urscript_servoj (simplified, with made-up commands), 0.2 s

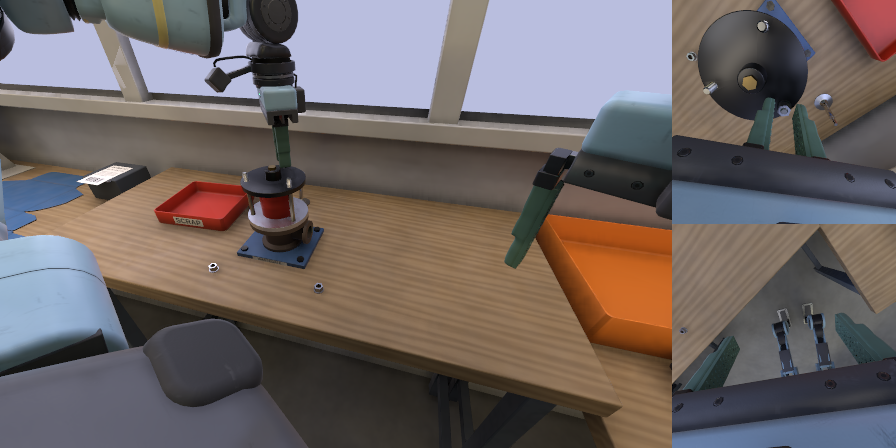R joints 153 9 -84 87 120 -101 82, 432 17 207, 0 0 -100, 0 -100 0, 110. L joints 20 132 10 92 131 -84 163, 465 469 168, 1 0 -100, 44 90 0, 22. Torso joints 320. Camera 203 63 357, 57 58 -58, 71 -70 0
right: servoj([2.6669, 0.1594, -1.4723, 1.5180, 2.0868, -1.7621, 1.4354])
right: rq_move(0)
left: servoj([0.3555, 2.3123, 0.1832, 1.6122, 2.2877, -1.4577, 2.8447])
left: rq_move(203)
set_torso([0.320])

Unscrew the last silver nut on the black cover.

right: servoj([2.6668, 0.1580, -1.4726, 1.5164, 2.0866, -1.7623, 1.4351])
left: servoj([0.3345, 2.2666, 0.2464, 1.6116, 2.2352, -1.4992, 2.5520])
